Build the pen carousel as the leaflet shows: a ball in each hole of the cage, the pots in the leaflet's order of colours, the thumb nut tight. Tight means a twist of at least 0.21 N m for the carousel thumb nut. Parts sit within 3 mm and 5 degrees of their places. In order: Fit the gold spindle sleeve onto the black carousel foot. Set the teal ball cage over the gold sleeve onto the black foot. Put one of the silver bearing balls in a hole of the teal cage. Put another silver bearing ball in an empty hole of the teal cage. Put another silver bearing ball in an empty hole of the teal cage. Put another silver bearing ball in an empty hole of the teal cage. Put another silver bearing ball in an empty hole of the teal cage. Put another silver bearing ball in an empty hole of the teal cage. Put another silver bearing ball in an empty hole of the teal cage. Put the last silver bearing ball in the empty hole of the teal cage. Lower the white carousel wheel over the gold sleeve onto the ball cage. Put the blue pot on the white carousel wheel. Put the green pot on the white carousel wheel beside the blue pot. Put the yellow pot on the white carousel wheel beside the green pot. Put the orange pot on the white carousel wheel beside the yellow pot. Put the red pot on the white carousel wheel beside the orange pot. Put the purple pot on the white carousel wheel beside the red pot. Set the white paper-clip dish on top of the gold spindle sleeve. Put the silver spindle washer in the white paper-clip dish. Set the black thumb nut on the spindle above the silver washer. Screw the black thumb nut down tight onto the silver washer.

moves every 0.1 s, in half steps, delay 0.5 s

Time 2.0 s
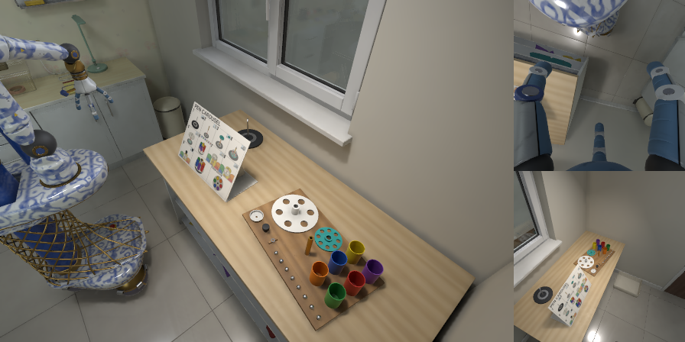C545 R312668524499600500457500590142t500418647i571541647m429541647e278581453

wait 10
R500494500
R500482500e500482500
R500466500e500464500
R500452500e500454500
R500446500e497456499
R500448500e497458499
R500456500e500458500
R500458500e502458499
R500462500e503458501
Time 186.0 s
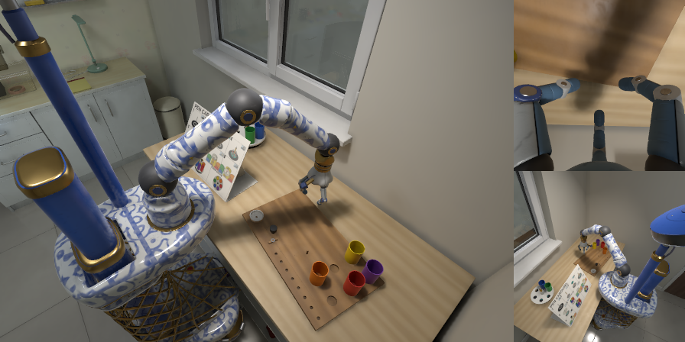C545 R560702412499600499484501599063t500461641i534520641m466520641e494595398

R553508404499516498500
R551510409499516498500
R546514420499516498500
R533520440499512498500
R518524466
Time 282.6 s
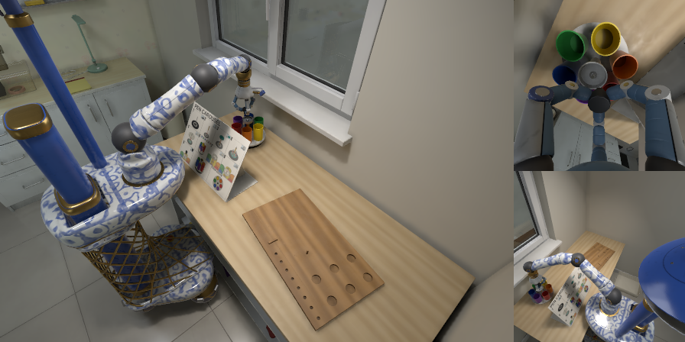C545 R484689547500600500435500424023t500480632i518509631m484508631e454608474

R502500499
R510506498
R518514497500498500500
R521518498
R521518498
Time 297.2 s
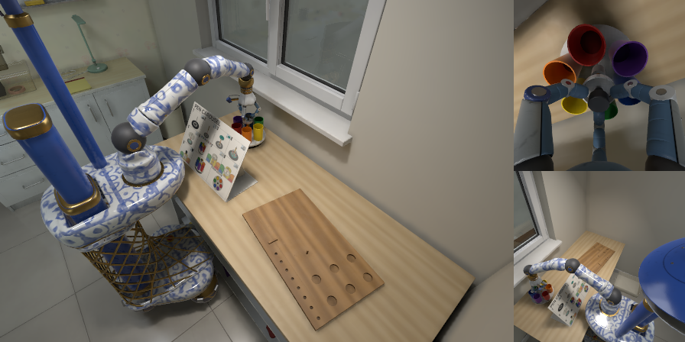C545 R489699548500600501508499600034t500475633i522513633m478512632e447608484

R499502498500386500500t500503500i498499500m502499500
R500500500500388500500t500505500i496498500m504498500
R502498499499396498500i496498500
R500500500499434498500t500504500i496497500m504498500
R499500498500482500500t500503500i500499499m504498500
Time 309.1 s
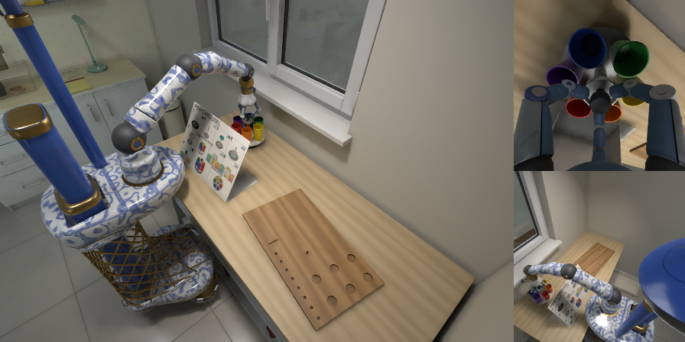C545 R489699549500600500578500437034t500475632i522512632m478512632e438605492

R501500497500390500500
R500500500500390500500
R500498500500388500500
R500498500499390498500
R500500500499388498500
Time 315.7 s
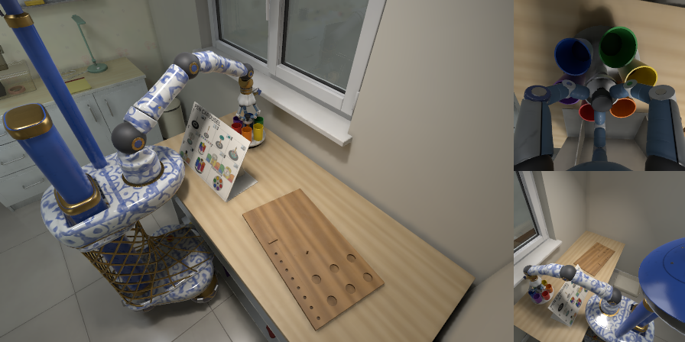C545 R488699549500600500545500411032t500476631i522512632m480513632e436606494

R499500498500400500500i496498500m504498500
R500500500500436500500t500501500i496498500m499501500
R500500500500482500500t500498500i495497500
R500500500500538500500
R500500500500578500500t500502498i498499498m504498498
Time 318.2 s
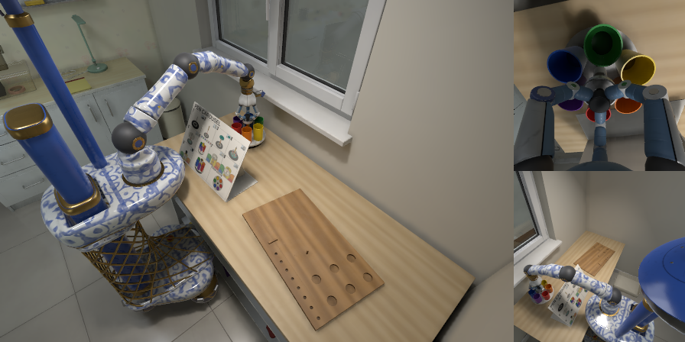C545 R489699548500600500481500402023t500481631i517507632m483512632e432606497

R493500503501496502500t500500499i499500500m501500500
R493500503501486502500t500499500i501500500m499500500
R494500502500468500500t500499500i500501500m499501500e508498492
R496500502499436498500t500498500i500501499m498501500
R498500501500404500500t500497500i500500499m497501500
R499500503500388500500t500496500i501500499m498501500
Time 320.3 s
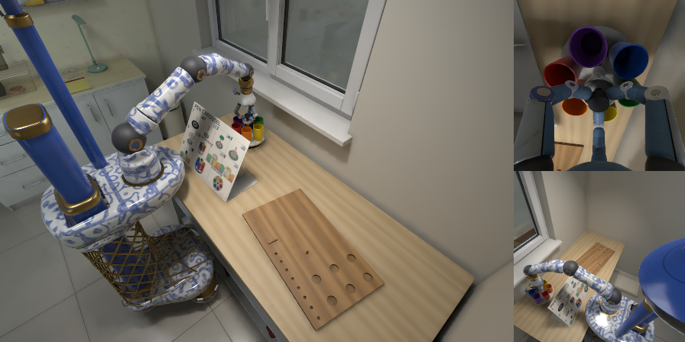C545 R488699548501600500599499514028t500478633i517509633m479511633e442606489

R498498501500560500500
R498498501500522500500
Rm516489489
hold
R497498499500506500500
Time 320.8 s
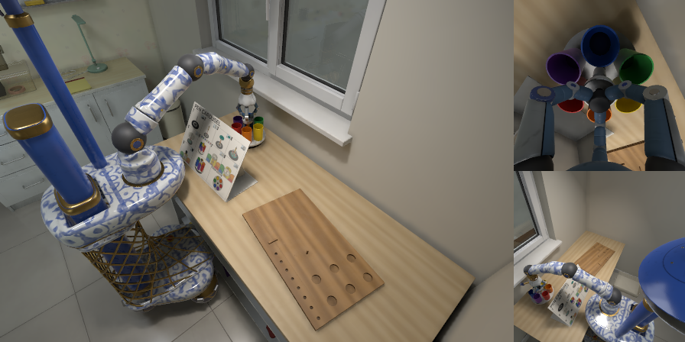C545 R489700548500600500573500432023t500481631i517508632m483512632e438606492

R498498501500540500500
R496498502500576500500
R496498502500596500500
R496498502501598502500m515488488
R496498502501600502500
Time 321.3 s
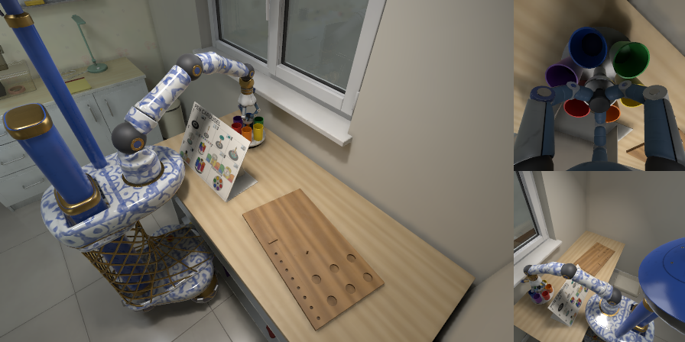C545 R489700548500600500565500424023t500481631i517508631m483512632e437606493

R494498502500594500500
R494498502498558501500
R494498502500522500500
Ri482495489m515488489
hold
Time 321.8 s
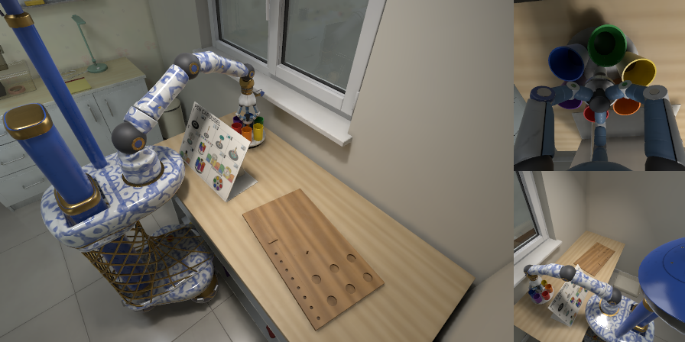C545 R489700548500600501489501401023t500481631i517508631m483512632e434606496

Rt500508495i486495492m511490492
R494500502t500503499i495498498m504496498
R494500502500496500500t500499500i500500501m500500501
R495500504498484501500t500499500i501501500m499501500
R495500504498468501500t500498499i501501499m498501499
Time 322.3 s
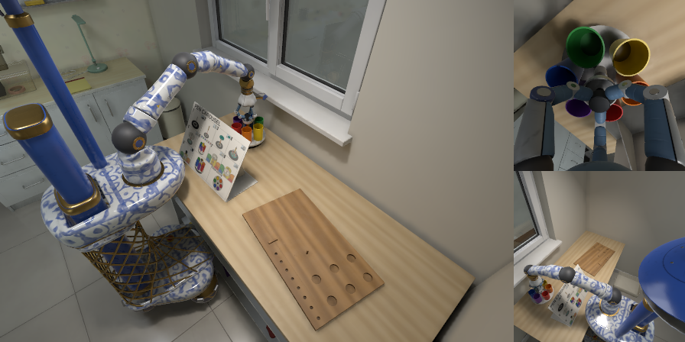C545 R489699548500600501462501407023t500481631i517507632m483512632e432606497

R496500502500442500500t500498499m498501499
R498500501500418500500t500497500i501500499m497501500
R500500500500404500500m499501500
R500500500500402500500
R499500498500404500500t500499500
R499500498500408500500
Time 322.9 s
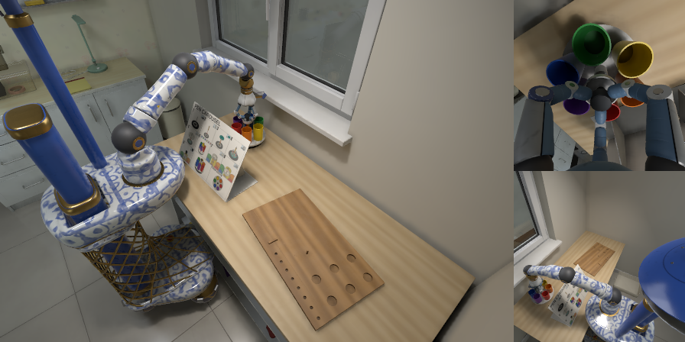C545 R489699548500600500484500401029t500479631i521510632m481513632e433606497

R500498500500406500500t500499500i501501500e520498481
R502498499502406499500m499499500
R502498499502406499500t500499501i500502501m499499501
R502500499500406500500t500502501i497501501m500498501
R500500500499406498500t500505501i496500501m503497501
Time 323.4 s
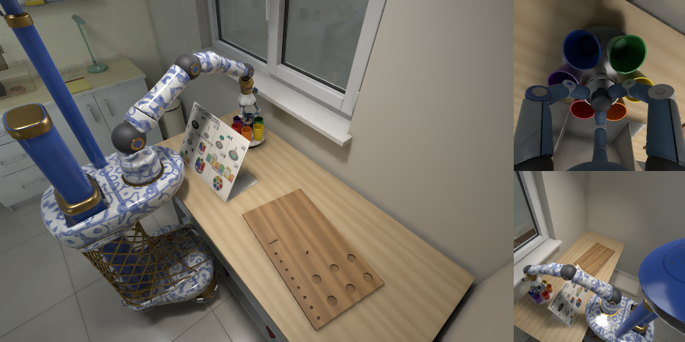C545 R488700548500600500565500424032t500476631i522510632m480514632e436606493

R502500499500412500500i495498500
R500498500500444500500t500504500i495498500m504497500
R500500500500486500500t500498500i495497500m500500499
R500500500500538500500t500499499i499499499m502499498
R500500500500578500500t500505497i493496495m509496495
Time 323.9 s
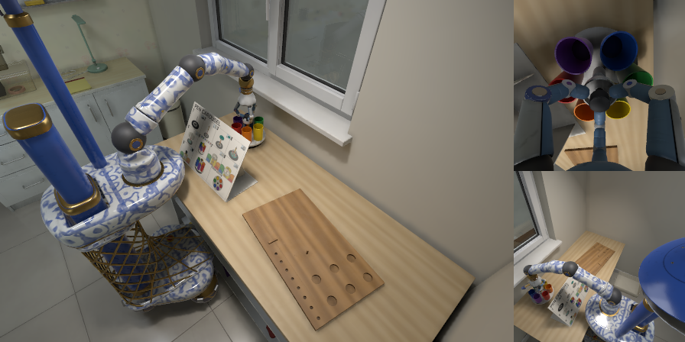C545 R489699548500600500600500501030t500478632i520511633m480512633e441606489

R500500500501598502500t500510495i487493491m515492491
R498500501501600502500t500513492i482491487m519489487
R498498501500600500500m517488487
R498498501500592500500
R498498501500560500500t500511493i483493488
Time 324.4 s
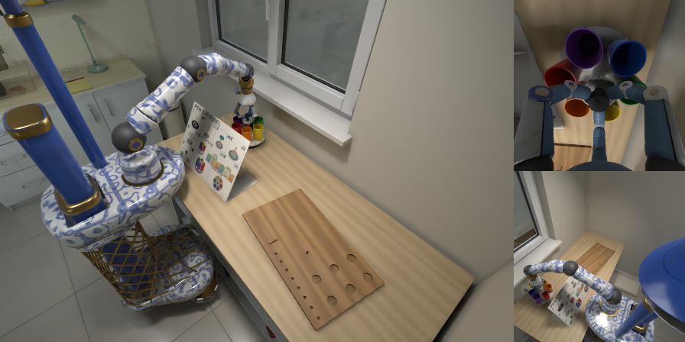C545 R489699548500600500600500498026t500479632i517509633m481512633e441606490

hold
Rm516487488
hold
R496498502500506500500
R496498502500540500500
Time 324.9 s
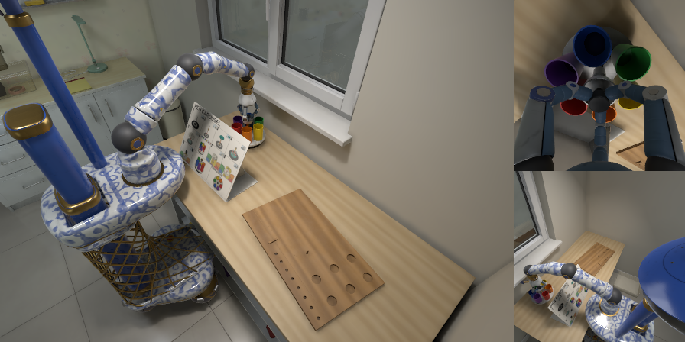C545 R489700548500600500568500427023t500481632i517508632m483512632e437606493

R496498502500576500500
R496498502500594500500
R496498502501600502500
R494498502501600502500i482494488
R495498504500594500500
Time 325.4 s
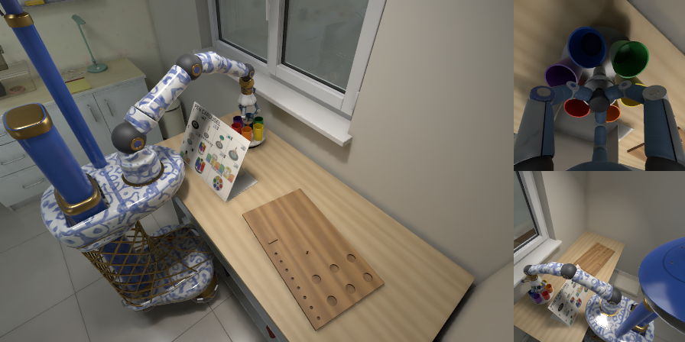C545 R489700548500600500557500418023t500481632i517508632m483512632e436606493

R497498503500560500500i481496488m513486488
hold
R497498503
Ri479497488m512484488
Rt500508495i486495492m511490492
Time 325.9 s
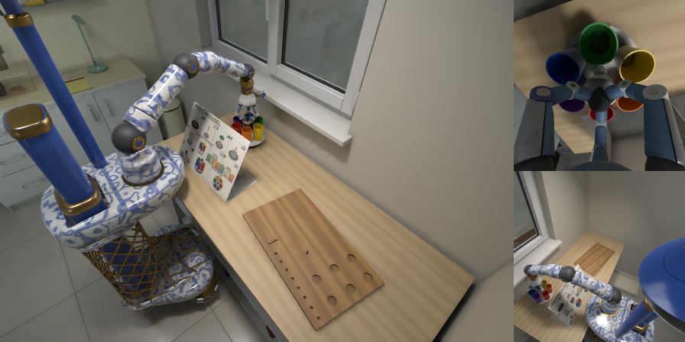C545 R489700548500600501474501404023t500481632i518506632m485513632e432606497

Rt500503499i494499498m503495498
R497500503500498500500t500499500i500500501m499500500
R497500503500486500500i500501500m499500500
R496500502500468500500t500498499i500501499m498500499
R498500501500436500500t500497499i500501499m498500499e516498487
R500500500500404500500t500496500i502501499m496501499
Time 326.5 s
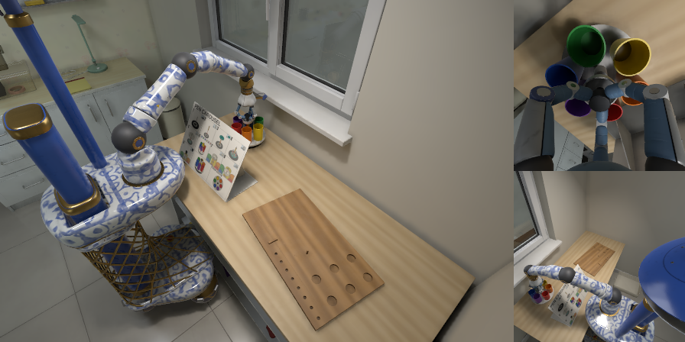C545 R489699548500600501464501407023t500481632i519506632m486514632e432606497

R501498502500390500500m497502500
R500498500499386498500
R499500498499388498500i501501500m499500501
R501500497500386500500i500503501m498498501
R502498499500388500500t500499501i499503501
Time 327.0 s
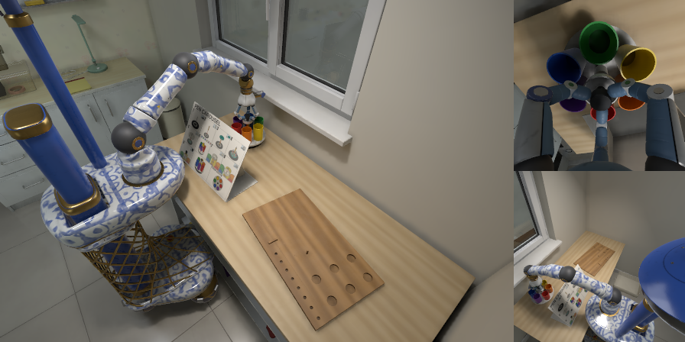C545 R489699548500600501507501400030t500477631i522509632m483515631e434606495

R502498499500388500500t500503501i496502501m500496501
R500500500500388500500t500505501i495499500m503496500
R500500500500396500500i495498500
R500500500500434500500t500504500i495498500m500499500
R500500500500480500500t500499500i495498500
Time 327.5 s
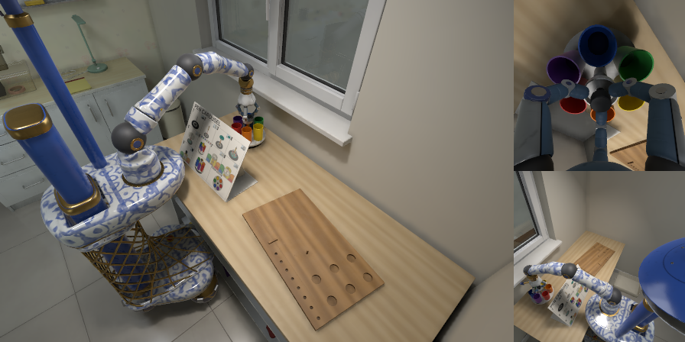C545 R489699548500600500589500455034t500475632i523511633m479514632e438605491

R502500499500524500500t500499499i499500499m502500499
R502500499500554500500t500504497i494496496m509496496
R500500500500568500500t500508495i489494492m514493492
R498500501500566500500t500511494i484492489m516491490
R498498501500544500500t500508495i487496491m511491492e498500501
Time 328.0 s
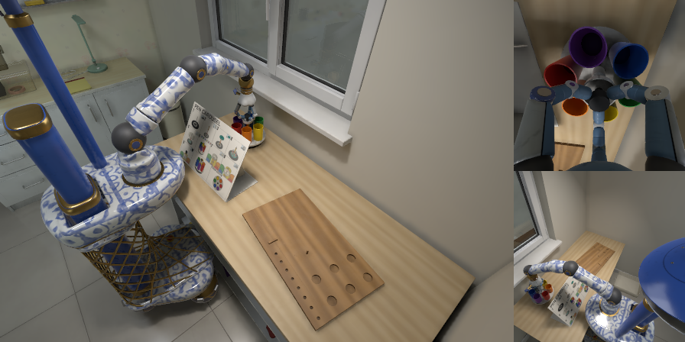C545 R488699549500600500597500524027t500479633i517510633m479511633e441606489

Rt500509495i484497491m511489491
Rt500510494i482497489m512486490
Rt500511493i481496488m513485488
R500498500500508500500
R500498500500544500500i480497488m513484488
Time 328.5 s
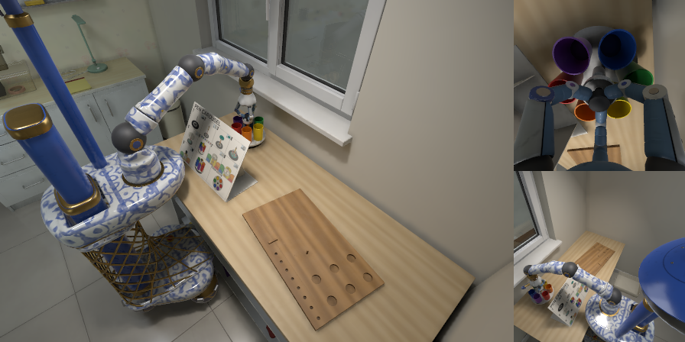C545 R489700548500600500597500475023t500481632i518506632m484513632e440606491

R498498501500582500500
R498498501501600502500
R498498501501598502500m512483488
R496498502500564500500i479499487m511482488
hold
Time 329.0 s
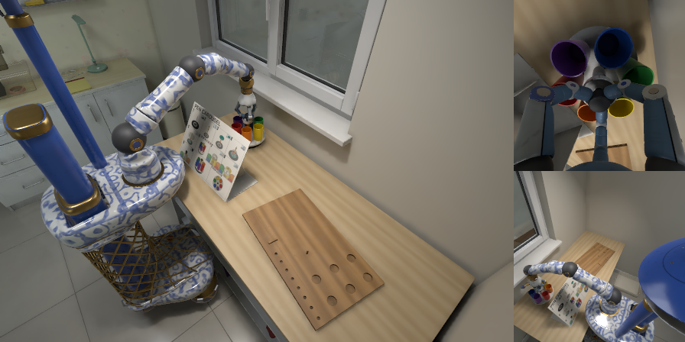C545 R489700548500600500592500462023t500481632i518506632m484513632e439606491

Ri478502488m510479488
Rm509478488
Rt500508495i483499490m509484490
R496498500t500503499i494500498m503495498
R496500500t500499500i501500500m500501500
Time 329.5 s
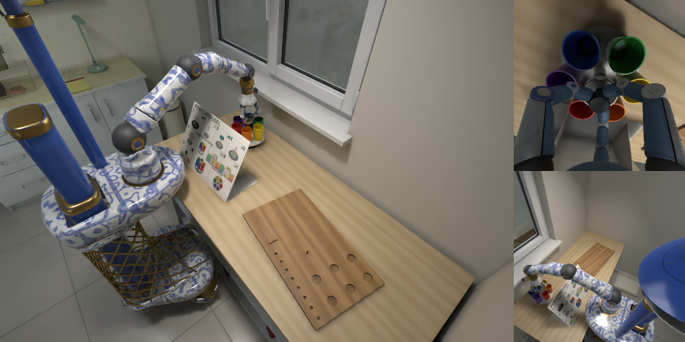C545 R489700548500600500552500414023t500481631i518503632m486516632e437606493

Ri501501500m499500500
R497498499t500498500i501502500m497499500
R497484499t500497500i501502500m497499500
R499468498
R500450500t500493500i506507499m493501500
R500436500t500489503i510512503m487503505
R499418498t500487508i513513510m484504511
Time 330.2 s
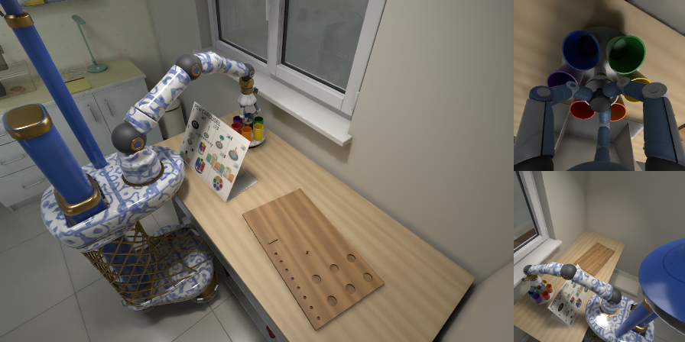C545 R489699548500600500551500414026t500480632i521503632m485518632e436606493

R499406498t500486513i512511513m485504513
R499404498t500490510
R500412500
R500434500t500497502i500501501m499500501
R502456499t500499500
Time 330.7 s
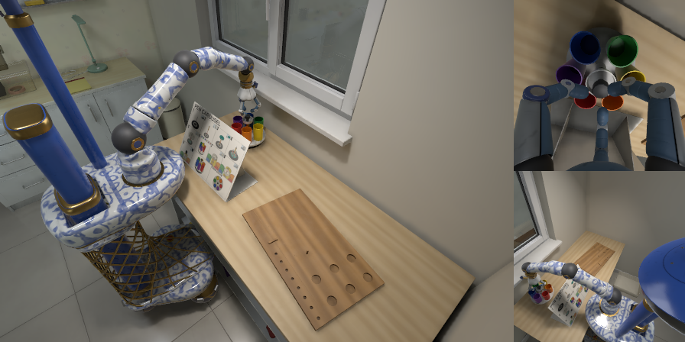C545 R488688549500600500551500414044t500470633i528512634m475519635e434600491

R501478497t500499500
hold
hold
hold
hold
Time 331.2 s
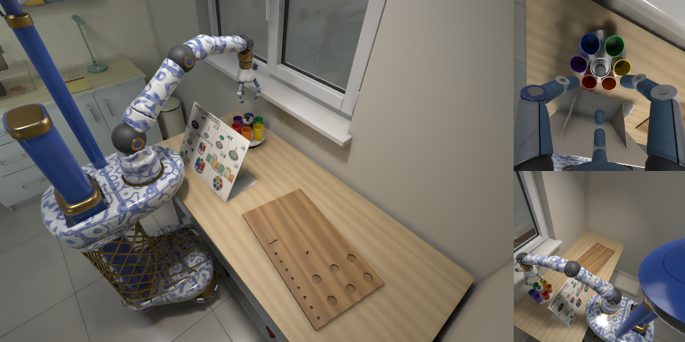C545 R488666549500600501551500414069t500458646i537521645m463522646e433596489

hold
hold
hold
hold
hold
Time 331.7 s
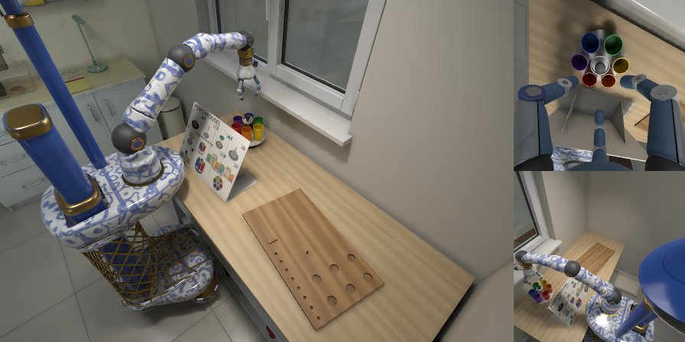C545 R489664548500600500551500414070t500457646i537521645m463522646e433596489

hold
hold
hold
hold
hold
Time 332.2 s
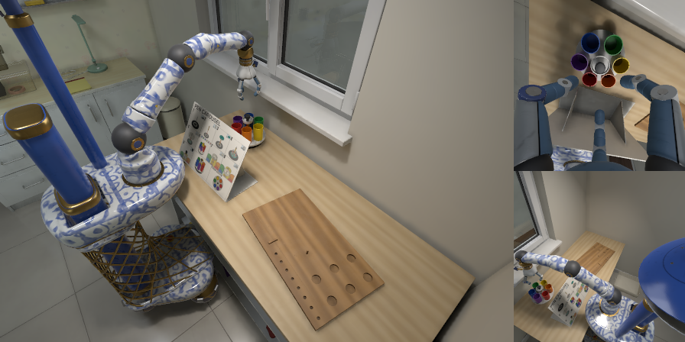C545 R489664548500600500551500414070t500457646i537521645m463522646e433596489

done
